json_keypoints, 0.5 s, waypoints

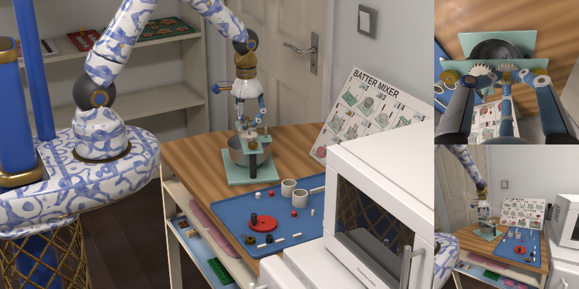R 500 -1 935, 0 -1 -100, 77 64 0, 16, tips 0 -17 146, 15 8 146, -13 7 146. Base. Camera -266 -1564 1753, 35 82 -45, 91 -41 -4
{"arm": {"points": [500.1, -0.6, 1054.9, 486.5, -12.9, 934.9, 514.5, 10.1, 934.9], "thumb": [0.0, -16.8, 145.9], "index": [14.9, 8.1, 145.9], "middle": [-12.7, 7.2, 145.9]}, "base": [0.0, 0.0, 0.000]}

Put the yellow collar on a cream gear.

{"arm": {"points": [500.2, -0.4, 1054.2, 481.7, -17.0, 934.3, 519.7, 14.3, 934.2], "thumb": [0.0, -23.0, 146.0], "index": [20.9, 12.0, 145.8], "middle": [-18.1, 10.6, 146.0]}}
